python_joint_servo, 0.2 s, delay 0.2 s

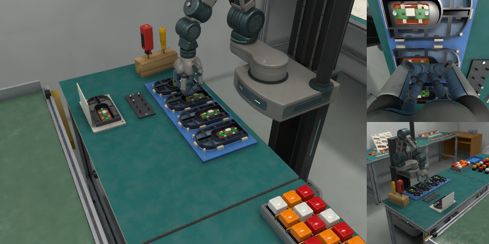R joints 88 -95 12 133 0 34 55, 349 -129 865, 1 0 -100, 68 -73 0, 7, tips 0 -13 157, 13 0 157, 0 13 157, -13 0 157. Torso joints 581. Base. Camera 936 941 1675, -37 -69 -62, -88 47 -1
arm.servo_j([1.528, -1.658, 0.210, 2.324, 0.000, 0.601, 0.954])
arm.gripper.move(0.007)
arm.move_thumb(0.000, -0.013, 0.157)
arm.move_index(0.013, 0.000, 0.157)
arm.move_middle(0.000, 0.013, 0.157)
arm.move_ring(-0.013, 0.000, 0.157)
torso.move(0.581)
base.move(0.000, 0.000, 0.000)

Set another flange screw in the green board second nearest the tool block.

arm.servo_j([1.527, -1.654, 0.221, 2.326, -0.004, 0.592, 0.953])
arm.gripper.move(0.003)
arm.move_thumb(0.000, -0.011, 0.157)
arm.move_index(0.010, 0.000, 0.156)
arm.move_middle(0.000, 0.010, 0.156)
arm.move_ring(-0.010, 0.000, 0.156)
